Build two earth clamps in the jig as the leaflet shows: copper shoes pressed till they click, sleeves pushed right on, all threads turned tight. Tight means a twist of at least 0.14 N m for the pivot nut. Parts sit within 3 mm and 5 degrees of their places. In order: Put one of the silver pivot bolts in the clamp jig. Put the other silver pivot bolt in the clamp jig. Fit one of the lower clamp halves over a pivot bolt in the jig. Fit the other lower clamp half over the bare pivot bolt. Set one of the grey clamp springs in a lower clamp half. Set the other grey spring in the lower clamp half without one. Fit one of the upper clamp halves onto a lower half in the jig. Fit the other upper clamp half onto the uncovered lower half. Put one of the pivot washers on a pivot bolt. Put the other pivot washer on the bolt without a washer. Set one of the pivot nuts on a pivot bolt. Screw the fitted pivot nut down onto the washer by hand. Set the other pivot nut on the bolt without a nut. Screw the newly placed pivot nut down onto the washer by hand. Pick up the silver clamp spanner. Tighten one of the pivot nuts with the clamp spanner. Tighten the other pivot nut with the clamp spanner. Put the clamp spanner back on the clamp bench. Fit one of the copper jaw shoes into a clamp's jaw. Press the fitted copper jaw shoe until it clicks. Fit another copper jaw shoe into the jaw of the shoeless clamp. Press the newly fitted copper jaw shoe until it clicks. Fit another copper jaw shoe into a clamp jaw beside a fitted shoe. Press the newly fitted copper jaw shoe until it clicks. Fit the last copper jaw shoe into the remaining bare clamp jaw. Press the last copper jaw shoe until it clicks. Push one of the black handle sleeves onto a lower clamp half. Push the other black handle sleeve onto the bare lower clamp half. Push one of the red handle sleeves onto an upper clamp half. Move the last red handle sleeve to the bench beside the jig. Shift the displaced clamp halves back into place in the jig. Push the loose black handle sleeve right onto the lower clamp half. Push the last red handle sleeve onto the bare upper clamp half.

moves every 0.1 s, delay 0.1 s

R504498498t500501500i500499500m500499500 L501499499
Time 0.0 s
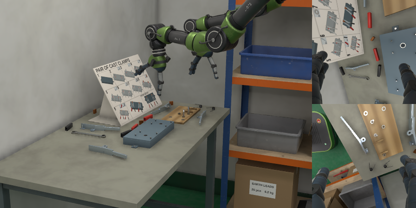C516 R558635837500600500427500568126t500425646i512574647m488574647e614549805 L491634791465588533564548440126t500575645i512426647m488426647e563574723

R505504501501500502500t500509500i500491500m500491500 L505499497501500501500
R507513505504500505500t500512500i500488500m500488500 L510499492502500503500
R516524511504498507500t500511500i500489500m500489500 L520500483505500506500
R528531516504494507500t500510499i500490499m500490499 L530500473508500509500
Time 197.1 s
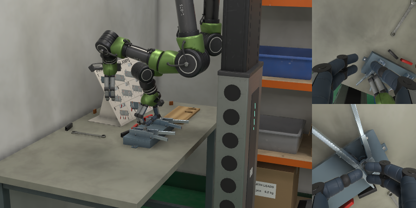C516 R488671747488598482449478417004t500489630i512510631m488510631e558589782 L453633729500600500502500600022t500521646i512481647m488481646e529587673

R496501502501425500500
R496501501501424500500
R496501500501424500500
R496501498501425500500
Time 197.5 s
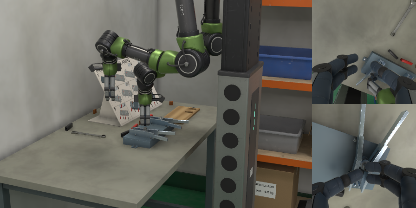C516 R486671747507598480533479408004t500489630i512510631m488510631e559589783 L453633729500600500502500600022t500521646i512481647m488481646e529587673

R497501497501425501500
R498501496500425501500
R498501496500425501500
R498501496500426501500
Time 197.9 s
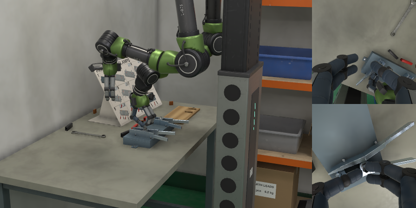C516 R486672746520598491588478457004t500489630i512510631m488510631e562589785 L453633729500600500502500600022t500521646i512481647m488481646e529587673

R499501496500429501500
R500503497500447501500
R500507498500472501500
R500507501500507501500
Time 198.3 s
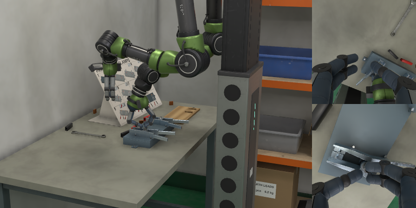C516 R485673745521598505596479521004t500489630i512510630m488510630e563589785 L453633729500600500502500600022t500521646i512481647m488481646e529587673

R501504503500537500500
R502503506500559500500
R503503506500570500500
R503502507500574501500i500502503
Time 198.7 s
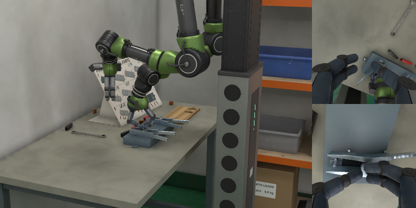C516 R486674745521598493593478469002t500489630i512508628m488510631e562589785 L453633729500600500502500600022t500521646i512481647m488481646e529587673

R504502506501576501500
R505502506501577500500i500504504
R506502505501577500500
R507502504501577500500i500506505
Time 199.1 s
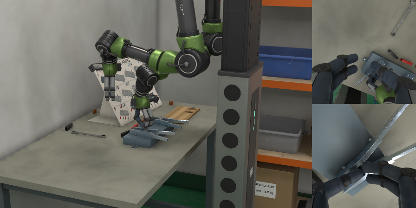C516 R487674747505597478525478406002t500489630i512507627m488510631e559589783 L453633729500600500502500600022t500521646i512481647m488481646e529587673

R508502502501577499500
R507502500501577499500i500507506
R507502499501576499500
R506502498501576499500i500508507
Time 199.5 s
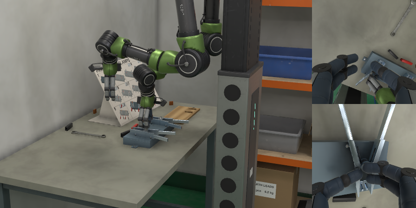C516 R488674746488597480451477416002t500489630i512507628m488510631e557589782 L453633729500600500502500600022t500521646i512481647m488481646e529587673

R505502497501576498500
R504502496501576498500i500509508
R503502496501576498500i500510508
R502502496501577498500
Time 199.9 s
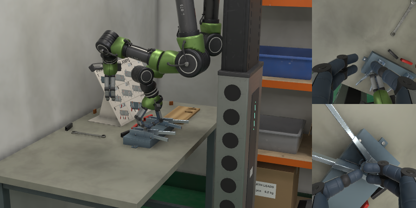C516 R489674745478598498403478495003t500489630i512508629m488510631e557589782 L453633729500600500502500600022t500521646i512481647m488481646e529587673

R501503496500577499500i500511508
R499503497500577499500
R498503497500576499500i500510507
R498503498500576499500
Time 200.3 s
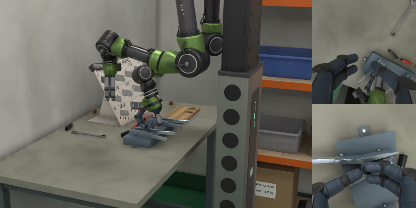C516 R488673743485598516435478572004t500489630i512511630m488510631e559589783 L453633729500600500502500600022t500521646i512481647m488481646e529587673

R497503499499576499500i500509507
R497503500499577499500
R497504502499577499500
R497504502499575499500
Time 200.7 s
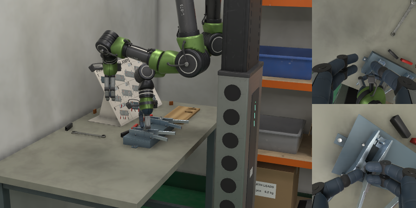C516 R486673743500598522504478598004t500489630i512511631m488510631e561589784 L453633729500600500502500600022t500521646i512481647m488481646e529587673

R498504503499572500500
R499504503499560500500i500507506
R500504502499538500500
hold
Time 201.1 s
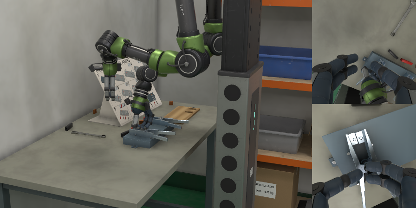C516 R485673743514598515567479571005t500489630i512512631m488510631e562589785 L453633729500600500502500600022t500521646i512481647m488481646e529587673

R503504502500506500500i500505506
Ri500505505
Ri500504505
hold
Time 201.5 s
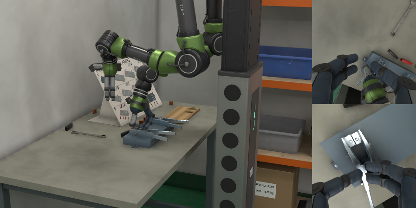C516 R485673743514598514571480568005t500489630i512512632m488510631e563589785 L453633729500600500502500600022t500521646i512481647m488481646e529587673

R504502502i500504504
R504498502i500504504
R503492502
R503486502i500503503
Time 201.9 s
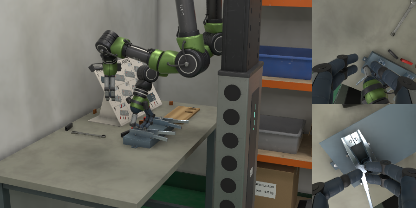C516 R486672744515598514570480568006t500489630i512514635m488510631e563589785 L453633729500600500502500600022t500521646i512481647m488481646e529587673

R502484501i500501500
R501486500i500496497
R501492500i500496496
hold
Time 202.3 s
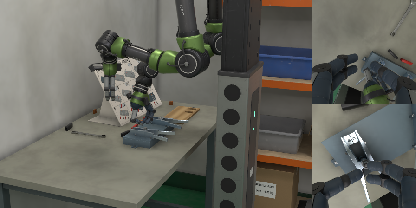C516 R486668744515598514571480568005t500489630i512512633m488510631e564589786 L453633729500600500502500600022t500521646i512481647m488481646e529587673

Ri500498498
hold
hold
R503503499500477500500
R505506499500453500500
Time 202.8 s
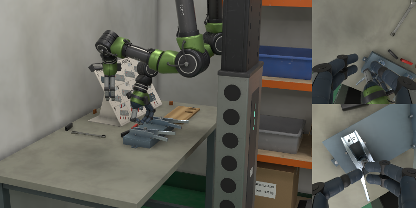C516 R486668744513598516561479576004t500489630i512510631m488510631e564589786 L453633729500600500502500600022t500521646i512481647m488481646e529587673

R507507498500435500500
R506504498500428500500
R506502498500426500500
R505501500499425500500
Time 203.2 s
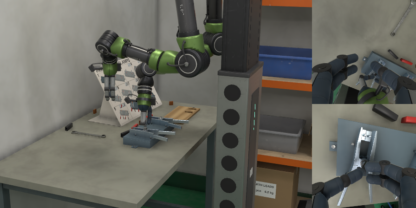C516 R488670744499598522495478597004t500489630i512510631m488510631e563589785 L453633729500600500502500600022t500521646i512481647m488481646e529587673

R506501501499425500500
R505501503499424499500
R505501504500425499500
R504501504500425499500
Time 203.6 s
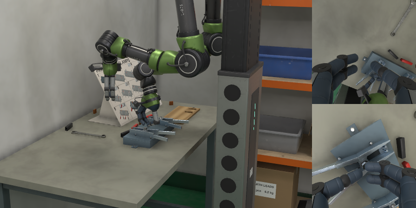C516 R489670745481598511415478549004t500489630i512510631m488510631e560589783 L453633729500600500502500600022t500521646i512481647m488481646e529587673

R503501505500425499500
R502501505500425499500
R500501505501425500500
R499501505501425500500
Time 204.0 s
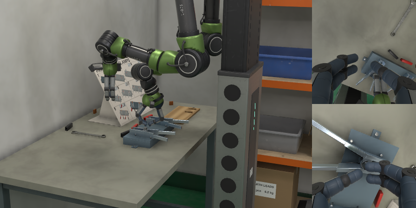C516 R489671746480598492409478466004t500489630i512510631m488510631e558589782 L453633729500600500502500600022t500521646i512481647m488481646e529587673

R498501504501425500500
R497501503501425499500
R497501503501425500500
R496501502501425500500
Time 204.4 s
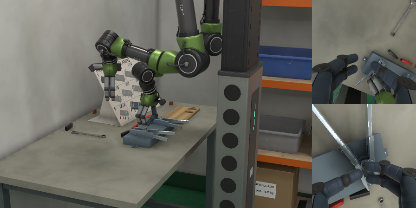C516 R488671747491598481459478412004t500489630i512510631m488510631e558589782 L453633729500600500502500600022t500521646i512481647m488481646e529587673

R496501501501425500500
R496501499501425500500
R496501498501425500500
R497501498500424501500
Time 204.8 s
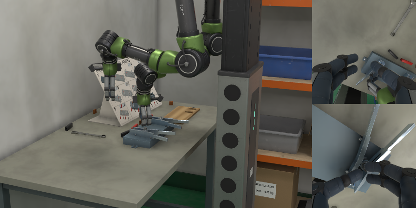C516 R486672746512598482552478417004t500489630i512510631m488510631e560589784 L453633729500600500502500600022t500521646i512481647m488481646e529587673

R497501497500424501500
R498501496500425501500
R499501495500427501500
R500501495500430501500
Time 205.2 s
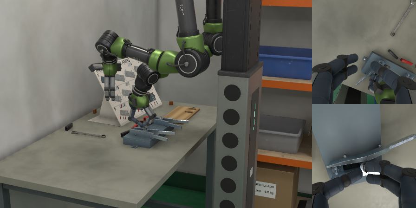C516 R486672745522598497597478487004t500489630i512510631m488510631e562589785 L453633729500600500502500600022t500521646i512481647m488481646e529587673

R500504497500447502500
R499508498
R500509501500504501500
R501506504500535500500
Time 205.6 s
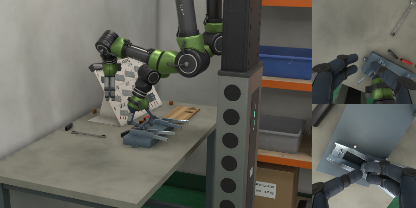C516 R485674745520598504596480519003t500489630i512509629m488510630e563589785 L453633729500600500502500600022t500521646i512481647m488481646e529587673

R502504506500557499500i500501502
R503504507500569500500
R503503507500574500500
R504503507501576500500
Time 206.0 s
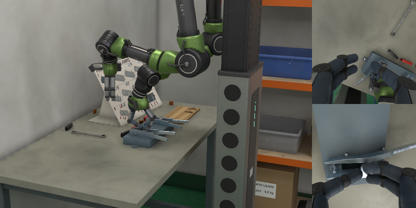C516 R486674746519598489585478452002t500489630i512507627m488510631e561589784 L453633729500600500502500600022t500521646i512481647m488481646e529587673

R505503506501577500500i500504505
R507503505501577500500i500505505
R508503504501577500500i500506506
R508503503502577499500
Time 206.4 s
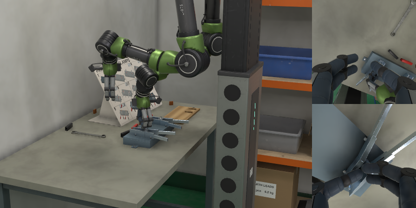C516 R487674747500597477505477403002t500489630i512507627m488510631e559589783 L453633729500600500502500600022t500521646i512481647m488481646e529587673

R507503502502577499500i500507507
R507503500501576499500i500508507
R507503499501576499500i500508508
R506503497501576499500i500509508
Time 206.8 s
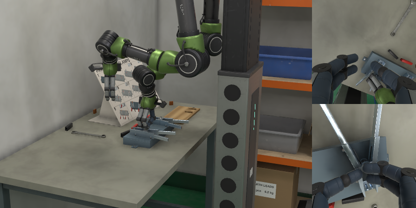C516 R488674746485597483436477427002t500489630i512507627m488510631e557589782 L453633729500600500502500600022t500521646i512481647m488481646e529587673

R505503496501576498500i500510509
R504503496501577498500
R503503496500577498500i500511510
R501503496500577499500i500512510
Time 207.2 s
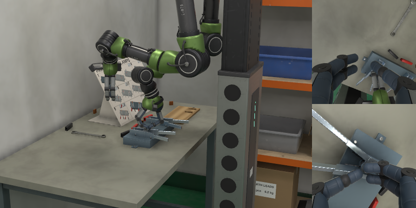C516 R489674744478598502404478515003t500489630i512508629m488510631e557589782 L453633729500600500502500600022t500521646i512481647m488481646e529587673

R500504496500576499500i500512510
R498504497500576499500i500512510
R498505498500576498500i500512510
R497505499500577498500i500512509
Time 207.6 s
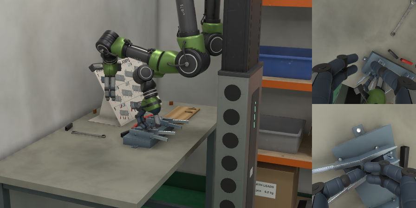C516 R488674743486598517441478578003t500489630i512510630m488510631e559589783 L453633729500600500502500600022t500521646i512481647m488481646e529587673

R497505501499577499500
R497506502499577499500i500512508
R497506503499575499500i500511508
R498505504499572499500
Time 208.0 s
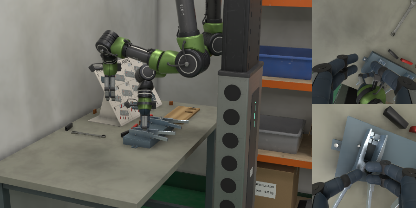C516 R486674743507598520533479592004t500489630i512511631m488510631e561589784 L453633729500600500502500600022t500521646i512481647m488481646e529587673

R499505504499562500500
R501506503499541500500
Ri500509507
R504506502i500508507
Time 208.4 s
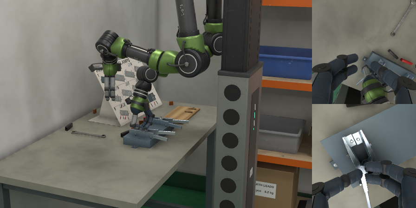C516 R485673743514598514570480568005t500489630i512513632m488510631e562589785 L453633729500600500502500600022t500521646i512481647m488481646e529587673

Ri500507507
Ri500506507
Ri500506506
R504502503i500506506
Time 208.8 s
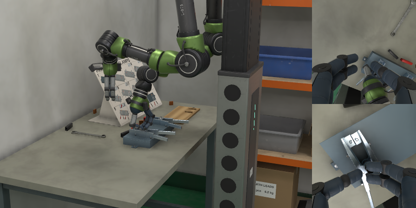C516 R485673743514598514571480568005t500489630i512512632m488510631e563589785 L453633729500600500502500600022t500521646i512481647m488481646e529587673

R505497503501499499500i500505506
R506496502501482499500
R507498500501459499500
R506499499500441499500i500499499
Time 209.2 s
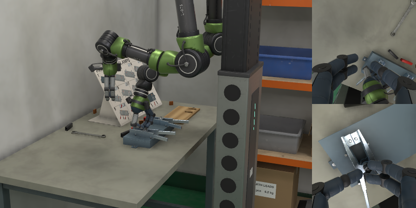C516 R487673744511598519550478584007t500489630i512516637m488510631e563589785 L453633729500600500502500600022t500521646i512481647m488481646e529587673

R506499498500432500500i500496496
R505499499499429500500i500495496
R506500499499429500500i500496496
R505500500499429500500i500497497
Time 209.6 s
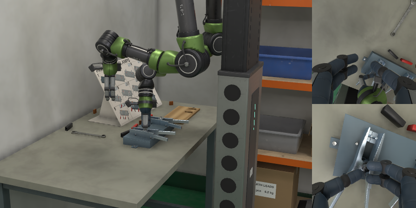C516 R488673744494598520472479594004t500489630i512511632m488510631e562589784 L453633729500600500502500600022t500521646i512481647m488481646e529587673

R505500502500429500500
R504499503500429499500
R504499504500429499500
R504500504500429499500
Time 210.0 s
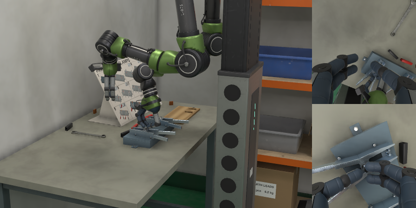C516 R489672745480598509412479542004t500489630i512510631m488510631e559589783 L453633729500600500502500600022t500521646i512481647m488481646e529587673

R503500505500429499500
R501500505501429500500
R500499505501430500500
R499500505501430500500
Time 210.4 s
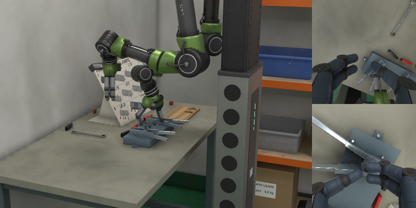C516 R489672746479598494407478472004t500489630i512510631m488510631e557589782 L453633729500600500502500600022t500521646i512481647m488481646e529587673

R498500504501430499500
R498500503501429499500
R497499502501429500500
R497499502500429500500
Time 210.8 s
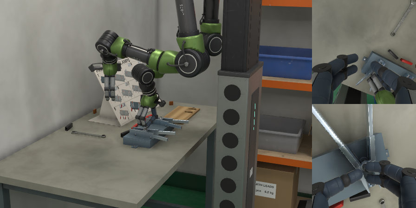C516 R488672747491598481458479412004t500489630i512510631m488510631e558589782 L453633729500600500502500600022t500521646i512481647m488481646e529587673

R496499501500429500500
R496500500501429500500
R496500499501429501500
R497500498501429501500
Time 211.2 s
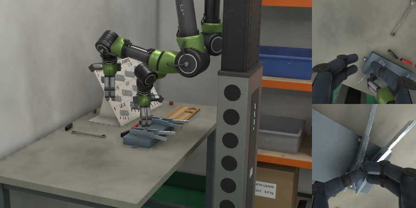C516 R486672747508598480537479410004t500489630i512510631m488510631e560589783 L453633729500600500502500600022t500521646i512481647m488481646e529587673

R497499497500429501500
R498499496500429501500
R498500496500431501500
R499504497500448501500
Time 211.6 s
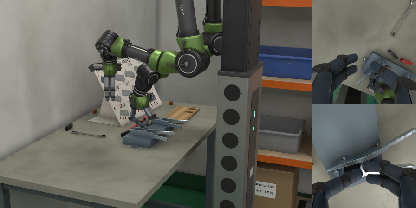C516 R486672746520598493592478467004t500489630i512510631m488510631e562589785 L453633729500600500502500600022t500521646i512481647m488481646e529587673

R499508499500472501500
R501508501500508501500
R503506504500539500500
R504505505500560500500
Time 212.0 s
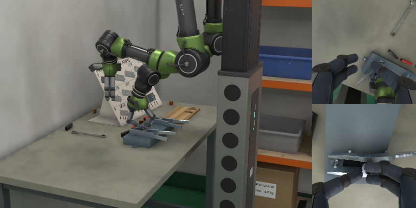C516 R485674746520598494594479474003t500489630i512509629m488510630e562589785 L453633729500600500502500600022t500521646i512481647m488481646e529587673

R504504506500569500500
R505503506501572500500
R506503505501572500500
R507503504501572500500i500504504
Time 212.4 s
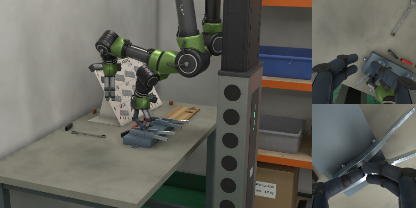C516 R486674747510598480547478414002t500489630i512506627m488510631e560589784 L453633729500600500502500600022t500521646i512481647m488481646e529587673

R507503503501572499500i500505505
R508503502501573499500i500507507
R508503500501573499500i500508507
R507503499501572499500i500509508
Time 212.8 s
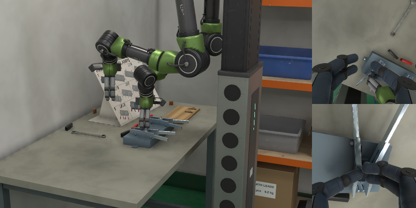C516 R488675747492597479467478408002t500489630i512506627m488510631e558589782 L453633729500600500502500600022t500521646i512481647m488481646e529587673

R506503498501572499500i500509508
R505503497501572499500i500510509
R505503496501572498500i500510509
R504504496500572498500i500510508
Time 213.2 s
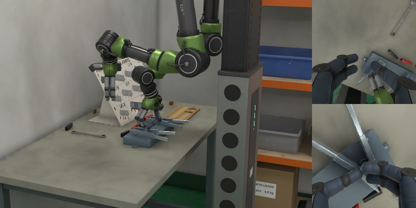C516 R489674746479597491410478462002t500489630i512507627m488510631e557589782 L453633729500600500502500600022t500521646i512481647m488481646e529587673

R502504496500572498500i500511509
R501504496500572499500
R499504496500572499500i500512509
R499505497500572499500i500513510
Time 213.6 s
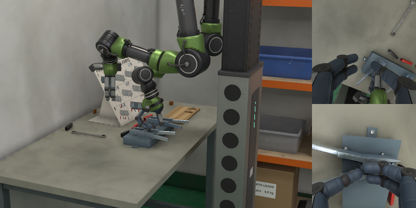C516 R489674744480598509412478541002t500489630i512508628m488510631e558589782 L453633729500600500502500600022t500521646i512481647m488481646e529587673

R498505497500573498500
R497505498499573498500i500513510
R497505500499572499500i500513510 L500500500
R497505501499572499500i500511508
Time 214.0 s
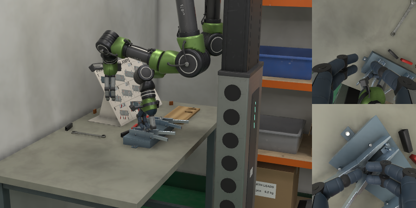C516 R487674743493598520472479594005t500489630i512513632m488510630e560589783 L453633729500600500502500600022t500521646i512481647m488481646e529587673

R497506502499572499500i500509507
R498506503499571499500i500508506
R498506504499569499500i500507506
R499506503499553500500
